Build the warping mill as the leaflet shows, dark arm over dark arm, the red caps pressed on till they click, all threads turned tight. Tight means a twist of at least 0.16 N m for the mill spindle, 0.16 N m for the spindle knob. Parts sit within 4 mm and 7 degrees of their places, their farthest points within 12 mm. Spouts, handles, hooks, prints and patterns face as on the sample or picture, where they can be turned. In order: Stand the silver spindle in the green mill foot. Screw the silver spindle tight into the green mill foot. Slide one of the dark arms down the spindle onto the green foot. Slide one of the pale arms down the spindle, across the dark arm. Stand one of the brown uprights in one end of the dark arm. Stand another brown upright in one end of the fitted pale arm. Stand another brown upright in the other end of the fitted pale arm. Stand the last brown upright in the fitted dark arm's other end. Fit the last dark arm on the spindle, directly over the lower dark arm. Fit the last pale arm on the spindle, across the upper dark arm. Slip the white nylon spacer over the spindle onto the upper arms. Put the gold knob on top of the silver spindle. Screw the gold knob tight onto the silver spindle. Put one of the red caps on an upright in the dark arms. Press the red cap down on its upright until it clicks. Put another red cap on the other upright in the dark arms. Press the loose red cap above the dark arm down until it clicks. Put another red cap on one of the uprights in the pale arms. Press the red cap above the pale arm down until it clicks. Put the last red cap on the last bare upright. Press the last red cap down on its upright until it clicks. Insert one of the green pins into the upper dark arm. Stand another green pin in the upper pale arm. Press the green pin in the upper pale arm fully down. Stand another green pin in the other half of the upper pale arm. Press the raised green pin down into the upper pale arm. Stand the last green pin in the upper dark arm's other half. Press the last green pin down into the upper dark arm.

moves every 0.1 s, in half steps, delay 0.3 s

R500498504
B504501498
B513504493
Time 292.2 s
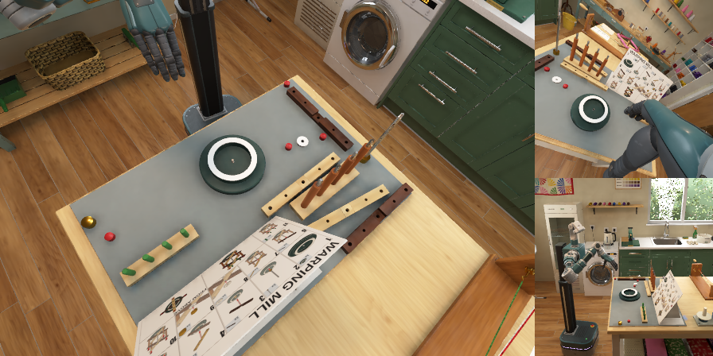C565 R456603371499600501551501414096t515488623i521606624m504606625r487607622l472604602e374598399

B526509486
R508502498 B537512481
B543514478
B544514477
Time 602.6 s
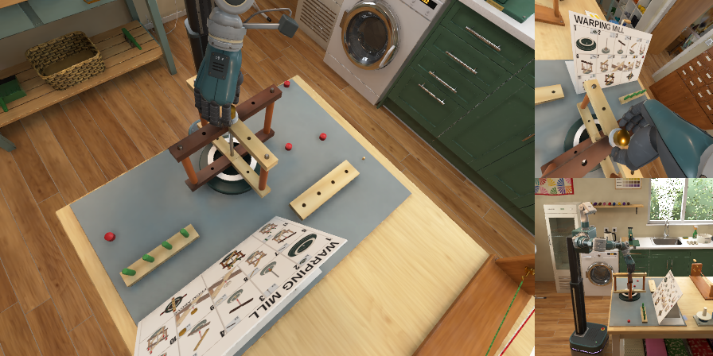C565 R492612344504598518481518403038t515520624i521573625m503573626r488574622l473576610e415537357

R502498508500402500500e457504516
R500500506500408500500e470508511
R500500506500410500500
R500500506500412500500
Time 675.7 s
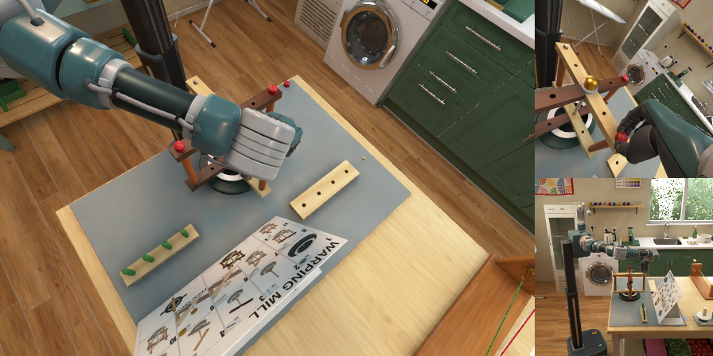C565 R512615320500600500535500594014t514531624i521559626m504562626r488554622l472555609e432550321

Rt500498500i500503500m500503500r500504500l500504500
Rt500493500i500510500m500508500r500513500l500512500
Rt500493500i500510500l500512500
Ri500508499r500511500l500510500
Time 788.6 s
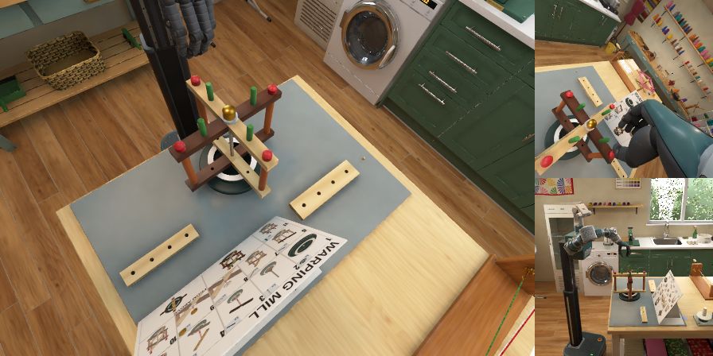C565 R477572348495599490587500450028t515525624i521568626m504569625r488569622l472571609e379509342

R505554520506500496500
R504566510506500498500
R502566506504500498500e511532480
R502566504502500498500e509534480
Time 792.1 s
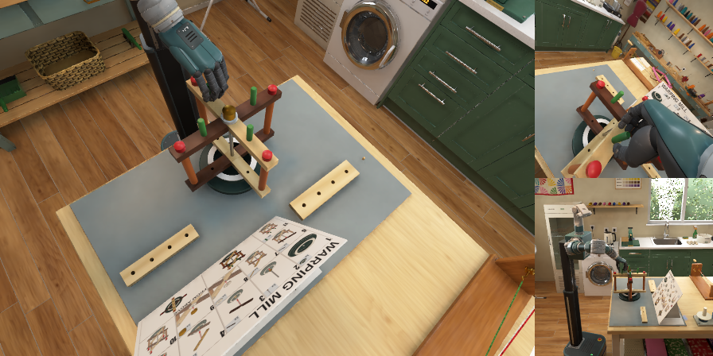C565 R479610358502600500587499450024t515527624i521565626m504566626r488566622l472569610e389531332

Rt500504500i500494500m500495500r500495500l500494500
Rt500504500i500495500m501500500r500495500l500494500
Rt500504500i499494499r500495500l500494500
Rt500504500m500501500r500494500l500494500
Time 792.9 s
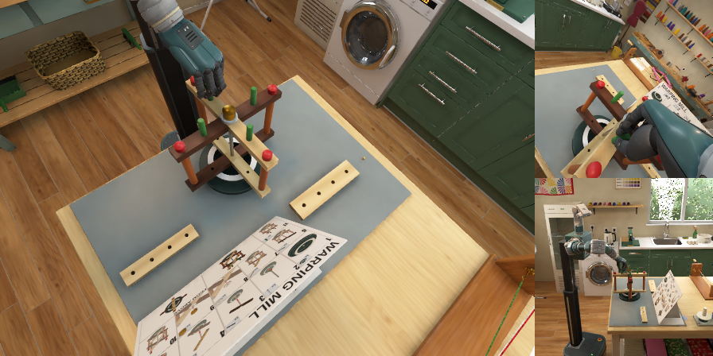C565 R479610358502600500587499450006t515535625i521552625m504560626r488554622l472554610e389531332

R502496502t501506498i500496499m500497499r500498500l500498500
R502492502
R502490504t500505499
R502490504m501496499
Rt500503500
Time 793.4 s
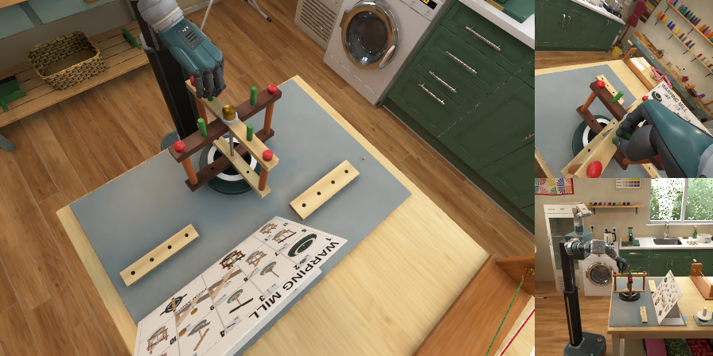C565 R479610358502600501587499450004t515537624i521551625m504560625r488550622l472552610e389531332

Rt500504499
Rt500505498i500497499m500496498
Rt499507498m500495498r500499500
hold
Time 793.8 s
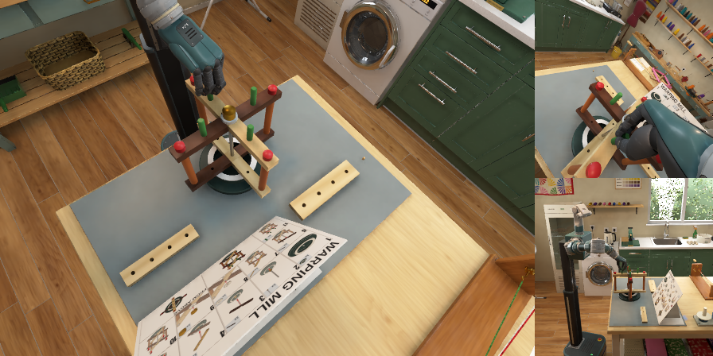C565 R479608358502600500587499450002t516537624i521549625m504560626r488549622l472551610e389530332

Rt500505499m500497499
Rt500501500i500499500m500499500r500501500
Rt500499500i500501500m500501500l500501500
Rt500498500i500502500m500501500r500502500l500502500
Ri500502500m500502500r500503500l500503500
Rt500498499i500507501m500503499r500504500l500503500
Rt500495499i501512500m500505499r500509500l500506500
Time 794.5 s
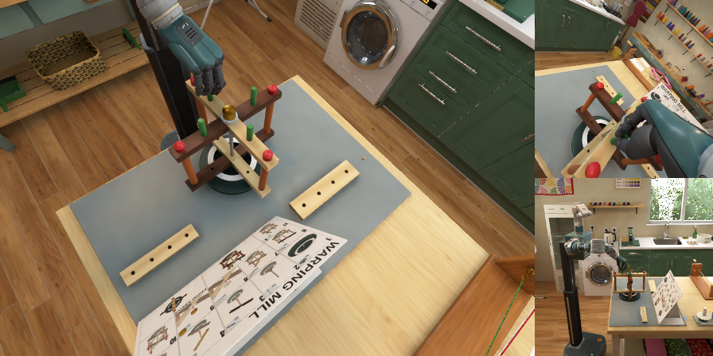C565 R479608358502600500587499450003t516536625i521548625m504561626r488549622l472551610e389530332

Rt500490500i501520501m500509499r500514500l500514500
Rt500492500i500520500m500506500r500511499
Ri499511500m500502500r500510500
Rl501506500
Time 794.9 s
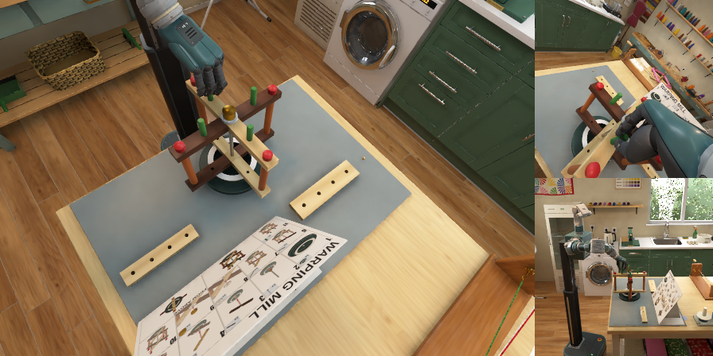C565 R479608358502600500587499450012t515532624i521554626m504565625r488556622l472557610e389529332

hold
hold
hold
hold
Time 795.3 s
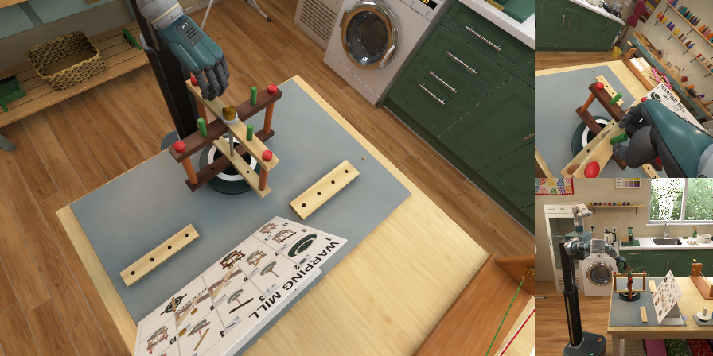C565 R479608358502600500587499450028t516526624i521568625m504569625r488568622l473569610e389529332

R502484504t499494501i500506500m500506500r500506500l500506500e496482504
R502466504500502500500t499493501i500507500m500507500r500507500l500507500
R502450504500504500500
R506442504500506502500t500497500
R522444505500510502500r500501500
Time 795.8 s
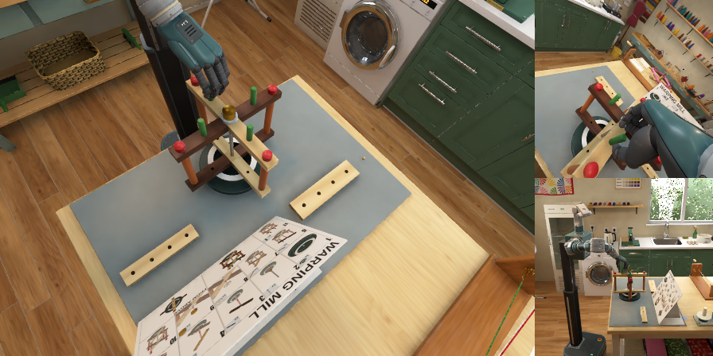C565 R479606358502600500587499450034t515523624i521571625m504571625r487572622l473574610e389528333

R542456508500514502500e547462512
R566484509500518502500e578478507
R586512511500518500500e604502506
R595534512500520500500e614520506
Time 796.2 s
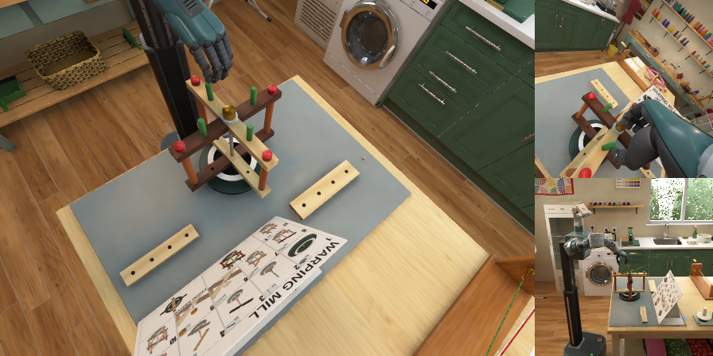C565 R482594358501600501583499445042t515518625i521575625m504575625r487576622l473577610e390520335

R591548513500520500500e610532510
R570564511500518500500e594544510
R546574508500516500500e572552507
R520564505500512500500
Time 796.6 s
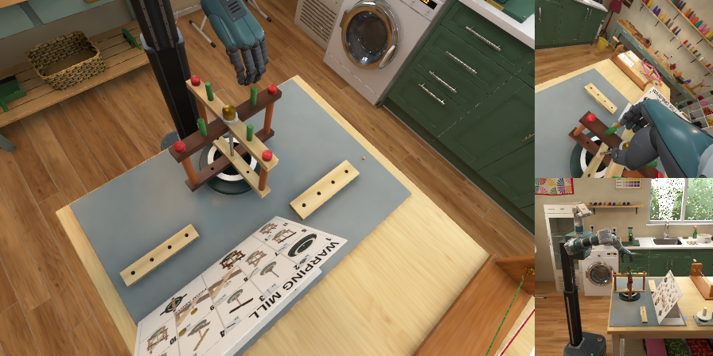C565 R501598360500600501575501433042t515518625i521575625m504575625r487576622l473577610e411519337

R504548504
R498524502498502500500
R500506502
hold
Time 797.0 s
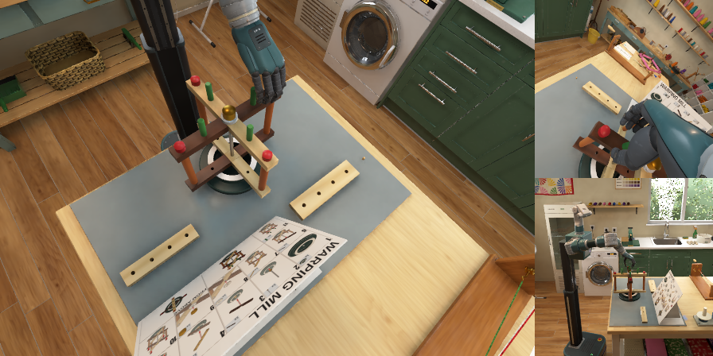C565 R509612361499600501567502426042t515518625i521575625m504575625r487576622l473577610e427528339

hold
R500512502
R498524504502500498500
R498528504
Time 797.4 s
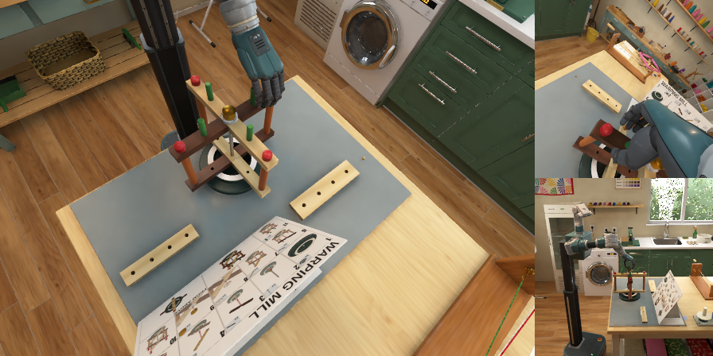C565 R509614361499600501567501426042t515518625i521575625m504575625r487576622l473577610e429530338

R498524502
R500514504
R502504504
hold
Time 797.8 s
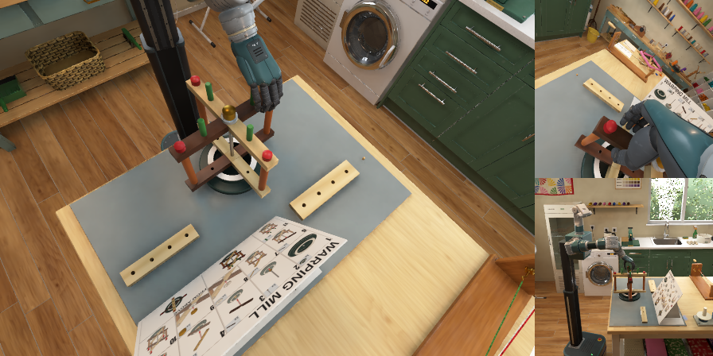C565 R509619361500600502567501426042t515518625i521575625m504575625r487576622l473577610e429534338

hold
Rt501509500i500493500m500493500
Ri500491500m500491500
hold
Rt501504500i500496500m500495500
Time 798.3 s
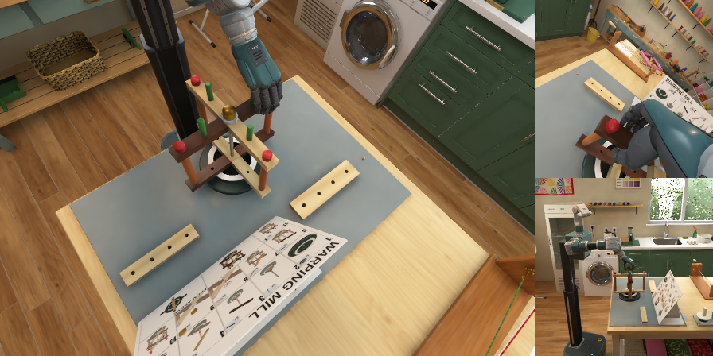C565 R509620361500600502567501426042t515518625i521575625m504575625r487576622l473577610e429535338

Rt501506499i501494499m500494499
Rt501509498i501492499m501492498
Rt501512497i500491498m501490497
Rt502515496i500491497m501490496
Rt502518495i499491497
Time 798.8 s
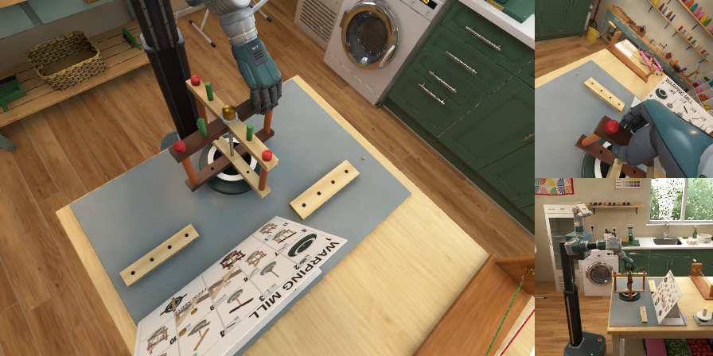C565 R509620361500600502567501426029t516524625i521568626m504568626r487576622l473577610e429535338

Rt502521494m500490495
hold
hold
hold
R504500500500506500500e504496502
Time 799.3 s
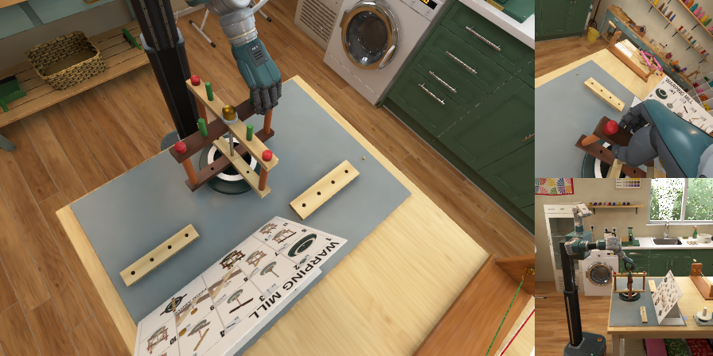C565 R509620361500600502567501426027t516524625i521566625m505566625r487576622l473577610e429535338

R506498496500512500500
R508498494498514500500
R508500494498512500500
R506498498500508500500
hold
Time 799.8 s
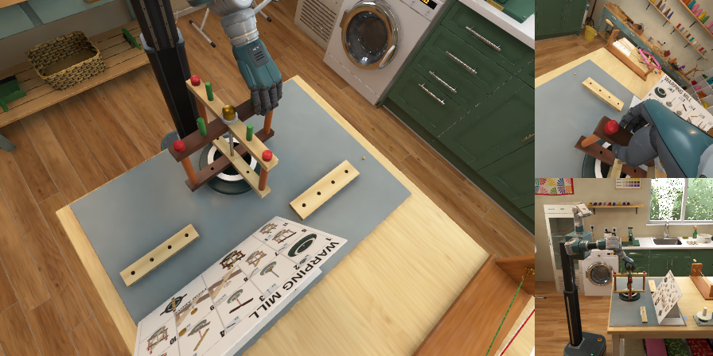C565 R510620361500600502564501423027t516525625i521566625m504567625r487576622l473577610e430535338

R500500502t499505500i499500500m499499500
Rt499508499
Rt500511499i499499500m499498500
Rt501514498i500497500m500496500
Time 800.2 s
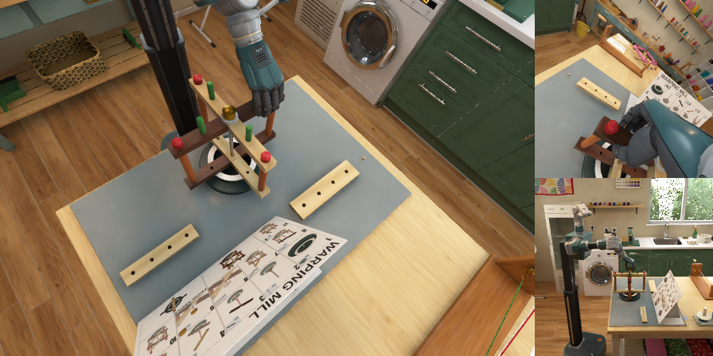C565 R511620359500600502559501419027t516525625i521566625m504567625r487576622l473577610e432535339

Rt501516497i500495500m501493499
R500502500t502517496i501492499m501491498
hold
hold
Rt499503498i499497498m500496497
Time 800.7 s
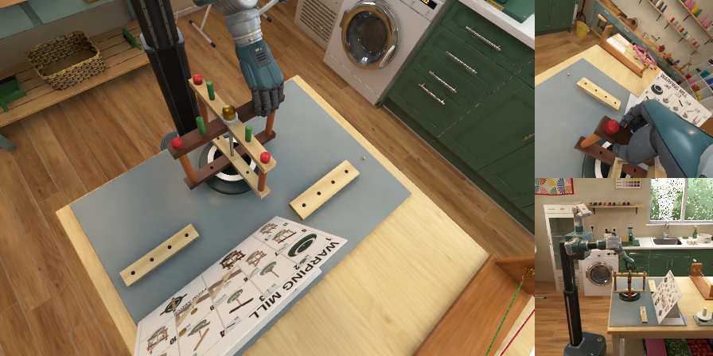C565 R511620360500600502559501419027t515526625i521568626m504569627r487576622l473577610e432535339

Rt499505497i499496497m500495496
R498502504500498500500t499507496i498497497m501494495
R496500506500494500500t500511496i499495498m501493496
R494498508500492500500t501515496m501492497
R494498510500492500500t501516497i500494500m500491499
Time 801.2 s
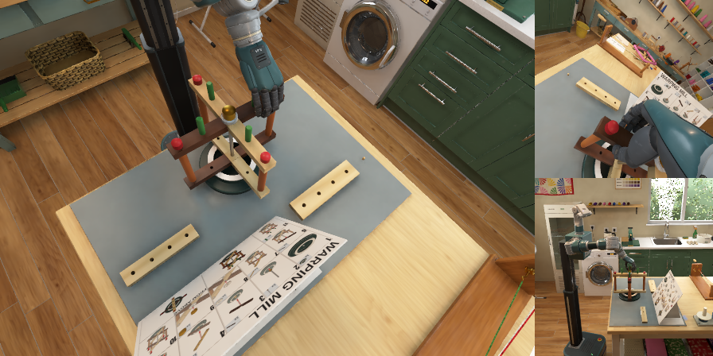C565 R511620359500600502559501419028t515524624i521567625m504567625r487576622l473577610e432536339

R496498508498494500500
hold
hold
hold
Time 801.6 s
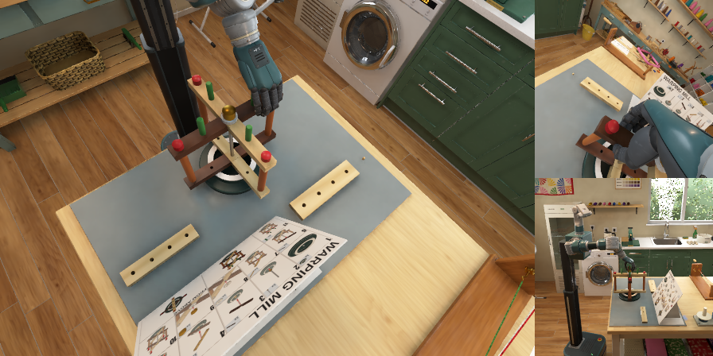C565 R510620360500600502564501423027t515525624i520567625m504567625r487576622l473577610e430535338

hold
R498500504
hold
R498500504i501498500m500498500
Ri502497500m500497499
Ri502495499m500496498
R500500504i501492498m500492497
Ri500489497m500489496
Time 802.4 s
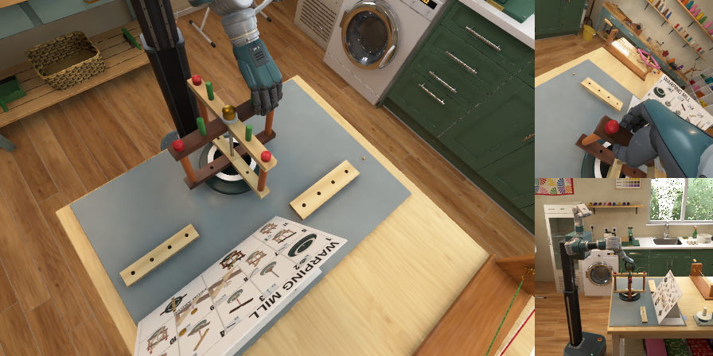C565 R510620361500600501564501423027t515525624i520568626m504568626r487576622l473577610e430535338

R498500504502496500500i498486496m500487495
R498498506
R498498506500496500500
hold
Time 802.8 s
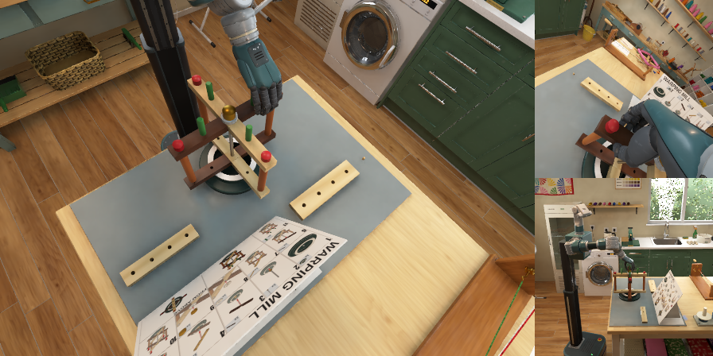C565 R510620361500600501564501423027t515526624i523568626m504569626r487576622l473577610e430535338

hold
hold
hold
R502498500500506500500
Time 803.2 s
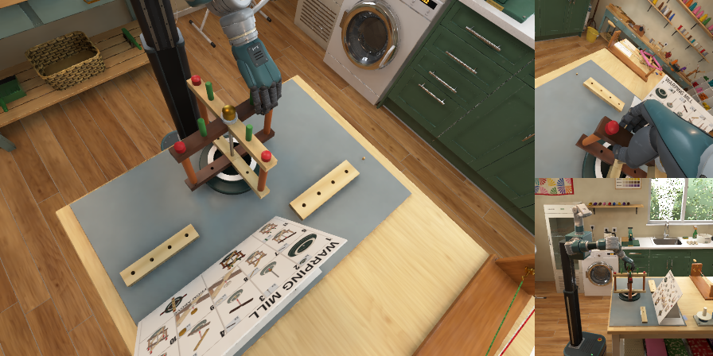C565 R509620361500600502566501425027t514524624i521566625m503567625r487576622l473577610e430535338

R504498498500510500500
R506498496500510500500
R504498496498508500500
R502498498498506500500
Re506496504
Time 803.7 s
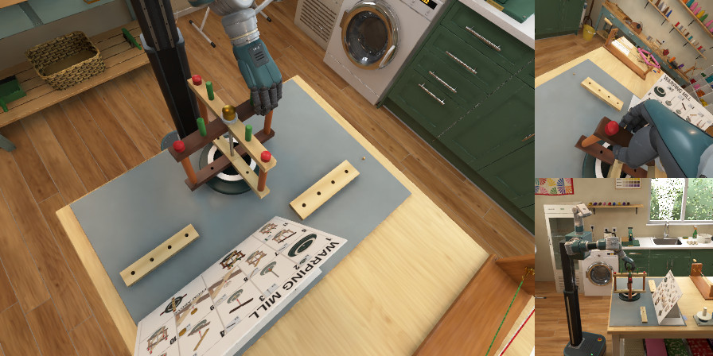C565 R510620361500600502563501422027t514524624i521565625m504566625r487576622l473577610e430536338

R500498502
hold
hold
hold
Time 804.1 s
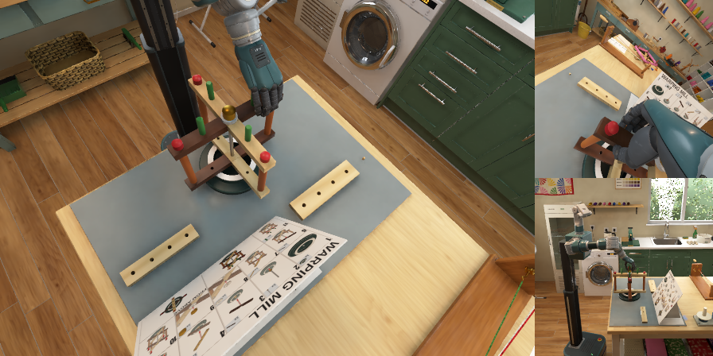C565 R510620360500600501560501420027t514524624i521565625m504566625r487576622l473577610e431535339

hold
R500496500
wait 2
R500498502
hold
Rt501508498i500501500m500500501
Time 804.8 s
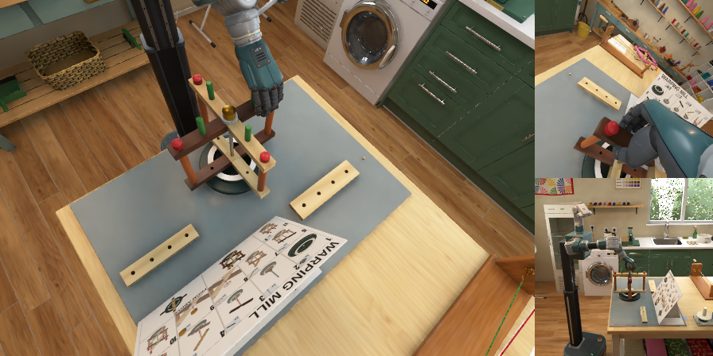C565 R511620360500600501560501420027t514523624i521565625m504566625r487576622l473577610e431535339

Rt500501500i500500501m500499500
Rt500499500i500501500m500501500r500501500l500501500
Rt500498500i500500499m500501499r500502500l500502500
Rt500498500i500502499m500502499r500503500l500503500
Rt500498500i500503500m500502500r500504500l500504500
Rt500494500i500508500m500507500r500506500l500507500
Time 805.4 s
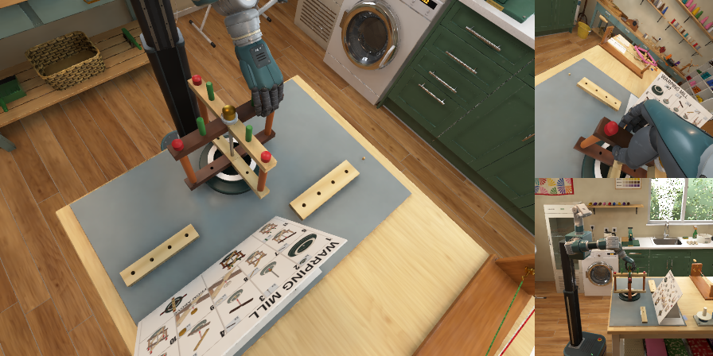C565 R511620360500600501560501420030t514522624i521567626m503568625r487576622l473578610e432535339

Rt501495500i500507500m500507500r500503500l500505500
Rt501498500r500499500l500501500
Ri500502500r500497500
Rr500496500l499499499
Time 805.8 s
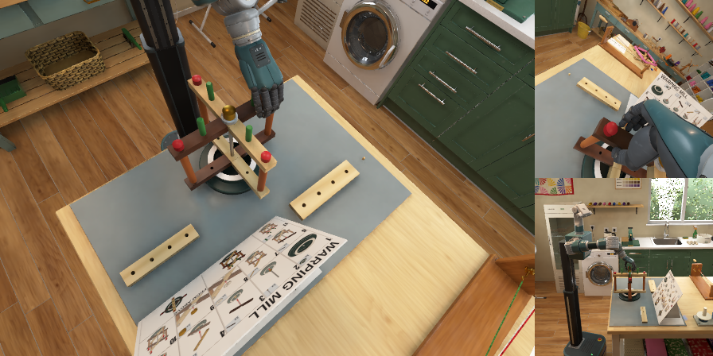C565 R510620360500600501560501420040t514518624i521572625m503572625r487582622l473585610e432535339

Ri500501500r500497500l499499500
Rl500497500
Rl501495500
hold
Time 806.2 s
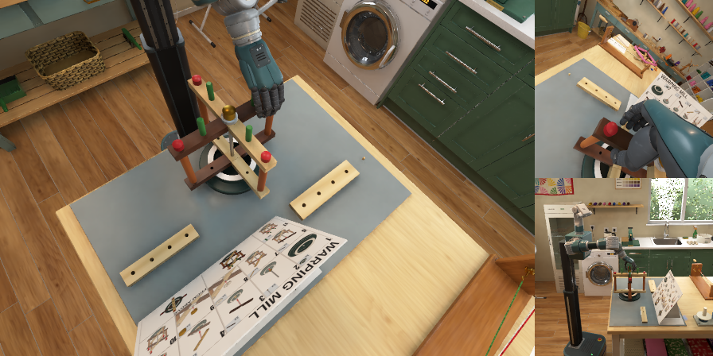C565 R510620360500600501560501420044t515517624i521576625m503576625r487579622l472584609e432535339

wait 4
R500500504
hold
hold
hold
R500484502t500494500i500506500m501506500r500506500l500506500
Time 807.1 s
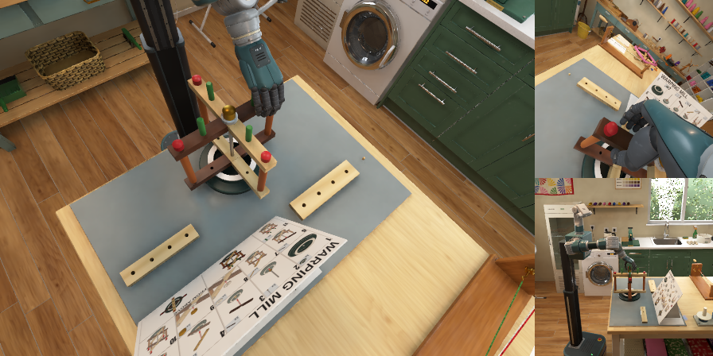C565 R510620360500600501560501420044t515517624i521576625m503576625r487577622l473579609e432535339

R500466502t500492500i500508500m501508500r500508500l500505500
R500454502l500505500
R500450504l500504500e488466502
R500442504t500499500e486462505
R498432502e480458505
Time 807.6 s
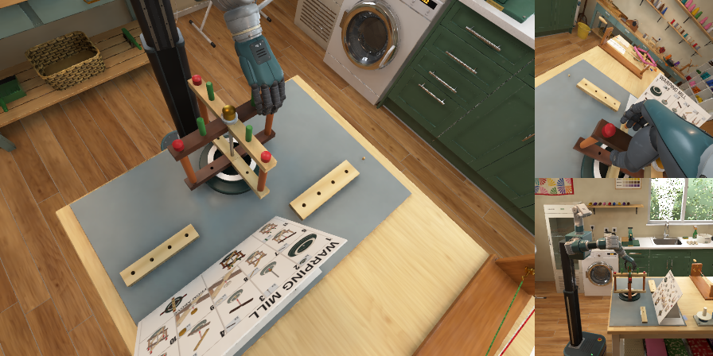C565 R511617360500600501560501420053t515513624i521581625m504581625r487582622l473583609e431533339

R492416498e468452503
R480402491e454446502
R463402481e436448498
R447410474e420456495
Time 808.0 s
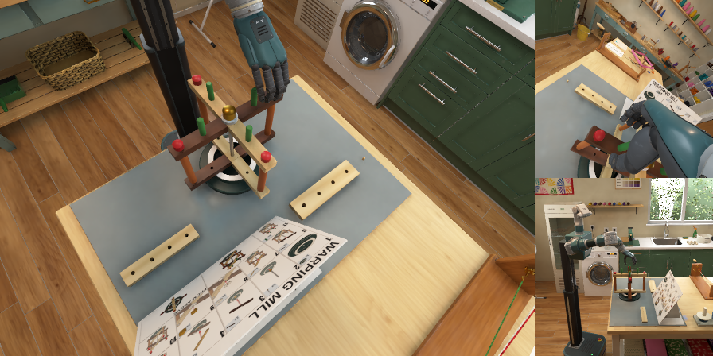C565 R510604360500600501560501420060t515509624i521584625m504584625r487585622l473587609e428525340

R431428465e404470492
R418446459e394484492
R410466453e386498492
R408480452e384508496
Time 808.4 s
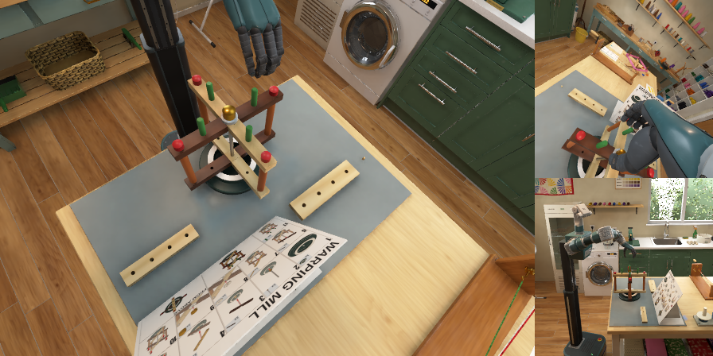C565 R503584355501600501560500420060t515509624i521584625m504584625r487585622l473587609e414514340

R406490452e384518502
R408492452e382524509
R406494450e385532516
R406494450e385538522
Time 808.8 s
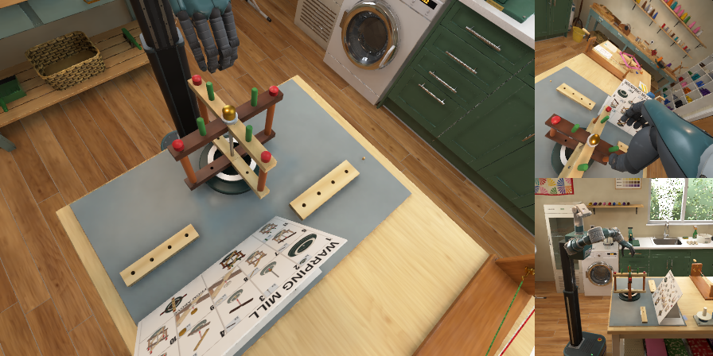C565 R484575345501600501560500420060t515509624i521584625m504584625r487585622l473587609e390512339

R406494452e391540530
R406496452e397540538
R410500453e408544542
R420508457e421546539
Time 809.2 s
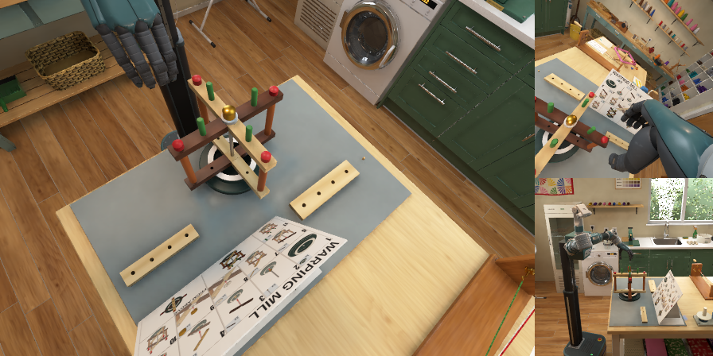C565 R463574333501600501560500420060t515509624i521584625m504584625r487585622l473587609e365519342

R439528468e443544530
R459546480e461538522
R482550491e478528511
R494542498e490518504
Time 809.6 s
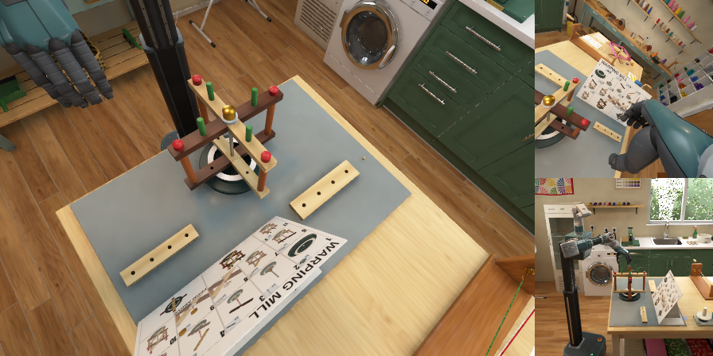C565 R443574322501600501560500420060t515509624i521584625m504584625r487585622l473587609e345528350

R500522502
hold
hold
hold
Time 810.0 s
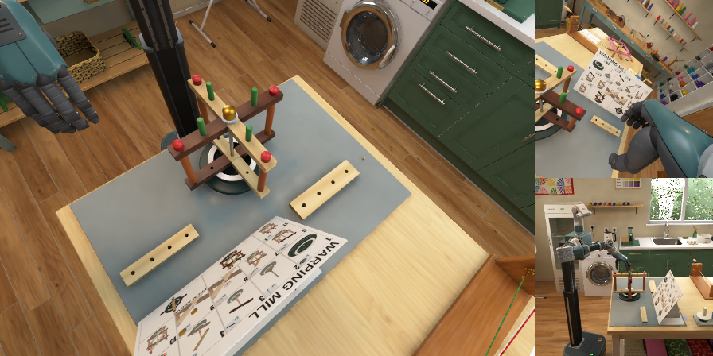C565 R437584319501600501560500420060t515509624i521584625m504584625r487585622l473587609e340534353

hold
hold
hold
R504498504
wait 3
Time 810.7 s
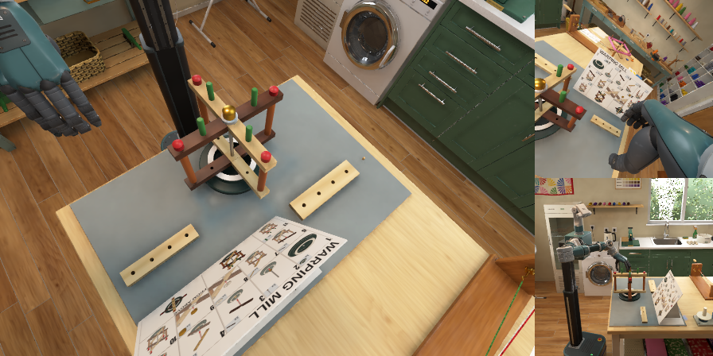C565 R437585319501600501560500420060t515509624i521584625m504584625r487585622l473587609e340534353

hold
hold
hold
hold
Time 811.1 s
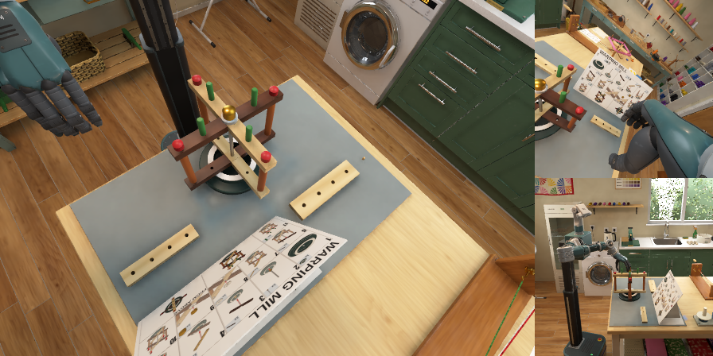C565 R437585319501600501560500420060t515509624i521584625m504584625r487585622l473587609e340534353

hold
hold
hold
hold
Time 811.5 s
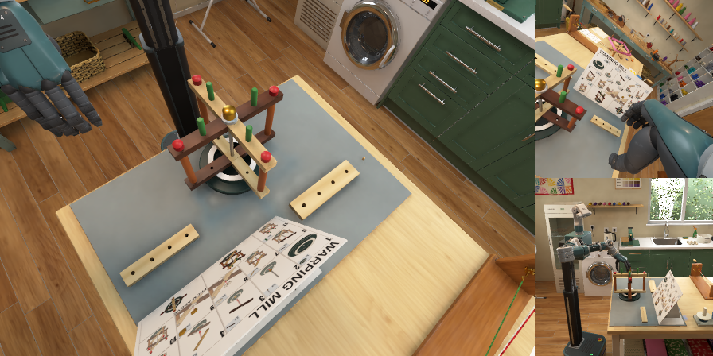C565 R437585319501600501560500420060t515509624i521584625m504584625r487585622l473587609e340534353

done
